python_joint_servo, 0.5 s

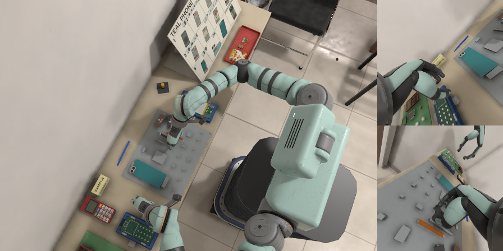R joints 69 30 -49 95 98 -81 7, 487 48 30, 0 4 -100, 12 99 4, 0, tips 15 30 90, 16 46 92, 6 37 56. L joints 67 99 -52 131 89 -72 80, 469 309 119, 0 -1 -100, -100 0 0, 30, tips 12 -18 104, 20 -61 105, 5 -61 105. Torso joints 195. Base. Camera 307 298 1257, 13 -26 -96, -91 -42 0
right.servo_j([1.207, 0.518, -0.847, 1.653, 1.719, -1.411, 0.117])
right.gripper.move(0.000)
right.move_thumb(0.015, 0.030, 0.090)
right.move_index(0.016, 0.046, 0.092)
right.move_middle(0.006, 0.037, 0.056)
left.servo_j([1.163, 1.735, -0.908, 2.281, 1.552, -1.260, 1.401])
left.gripper.move(0.030)
left.move_thumb(0.012, -0.018, 0.104)
left.move_index(0.020, -0.061, 0.105)
left.move_middle(0.005, -0.061, 0.105)
torso.move(0.195)
base.move(0.000, 0.000, 0.000)

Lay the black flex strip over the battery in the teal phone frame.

right.servo_j([1.109, 0.718, -0.756, 1.850, 1.851, -1.464, 0.069])
right.move_thumb(0.015, 0.033, 0.089)
right.move_index(0.016, 0.043, 0.090)
right.move_middle(0.005, 0.037, 0.057)
left.servo_j([1.165, 1.737, -0.906, 2.281, 1.554, -1.261, 1.401])
left.gripper.move(0.031)
left.move_thumb(0.013, -0.018, 0.104)
left.move_index(0.020, -0.062, 0.105)
